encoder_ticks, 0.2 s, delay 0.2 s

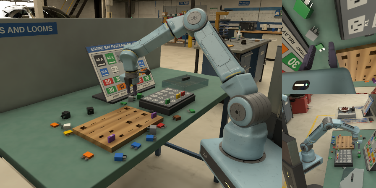R joints 71 41 43 95 -60 74 -72, 423 -389 66, -12 -9 -99, -61 79 0, 36. Torso joints 481. Base. Camera 576 676 429, -16 -93 -33, -99 17 0
2861,2509,2535,3125,1364,2887,1228,36,481,0,0,2048

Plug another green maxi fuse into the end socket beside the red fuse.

2876,2579,2586,3059,1386,2864,1044,36,481,0,0,2048
